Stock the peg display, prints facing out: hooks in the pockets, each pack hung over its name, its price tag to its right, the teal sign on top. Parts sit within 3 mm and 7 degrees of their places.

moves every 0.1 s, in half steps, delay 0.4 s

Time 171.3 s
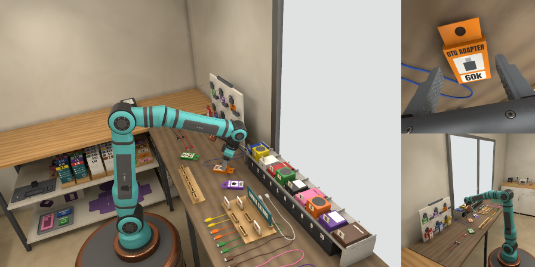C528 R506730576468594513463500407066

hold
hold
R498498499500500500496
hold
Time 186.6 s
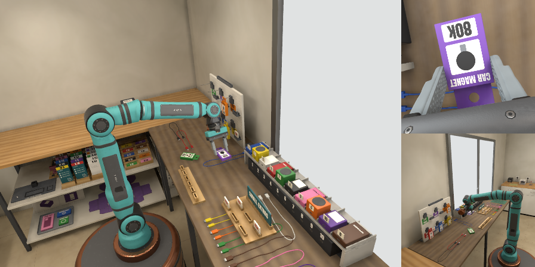C528 R503710580513594468406501465055

R486456593547576488500
R487454591545578484500
R490454591542576479500
R491454589540578475500
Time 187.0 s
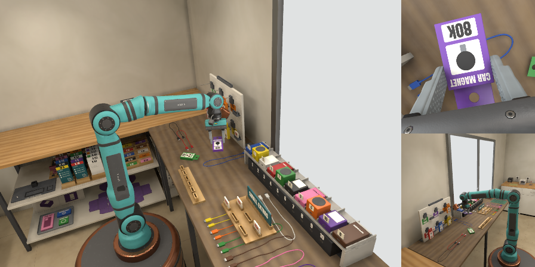C528 R499703594500599485400501509055

R494456589538576471500
R493454588537576465500
R493450594533572460500
R491446599531566453500
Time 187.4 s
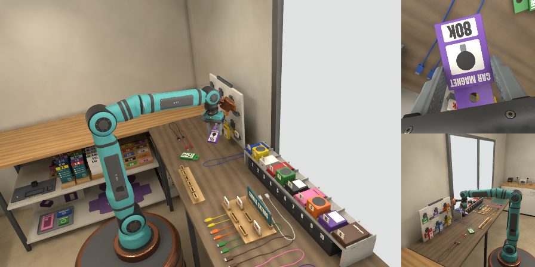C528 R497696609505600507413501550055

R490440611532552446500
R486438623531536440500
R482432635531520433500
R477432647530508432500
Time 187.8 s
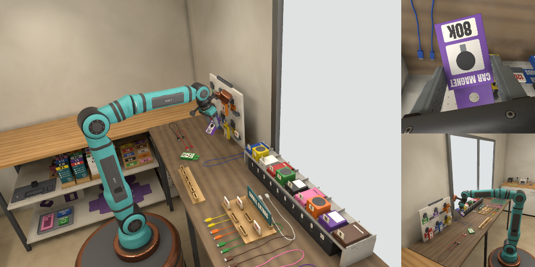C528 R496689624528594519442501581055

R472436650529502434500
R468444652525498441500
R467458641520496455500
R470474626514496468500
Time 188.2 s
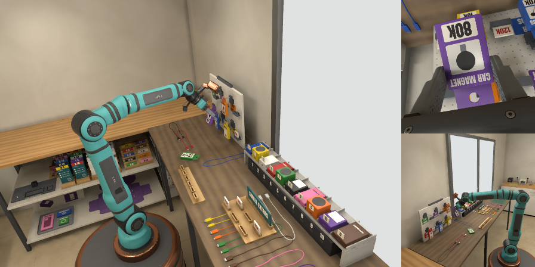C528 R495680642560577521465502593055

R482490595509498482500
R497500563
R503502532
R503500512501500498500
